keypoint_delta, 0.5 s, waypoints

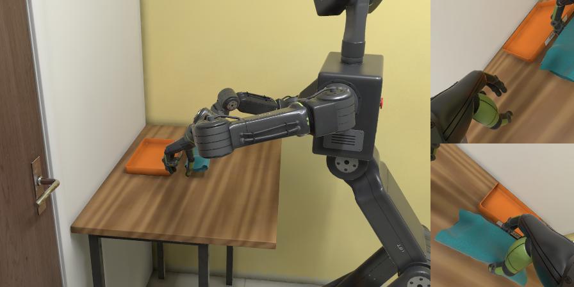R -54 755 1752, 1 100 -1, -99 1 12, 65, tips 15 4 124, 23 84 125, 6 83 125, -10 43 56, -22 42 51. L -110 728 1527, -1 100 -1, 88 0 -47, 40, tips 15 -19 124, 24 -74 125, 6 -74 125, -10 -40 66, -22 -39 59. Base. Camera 821, 0 38 92, 100 0 0

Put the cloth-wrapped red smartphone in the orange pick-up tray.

R435499534484501501513500498t503539494i499480497m500483496r500500500l500500500 L500500500504500497496500502t500500500i500500500m500500500r500500500l500500499 B500500500
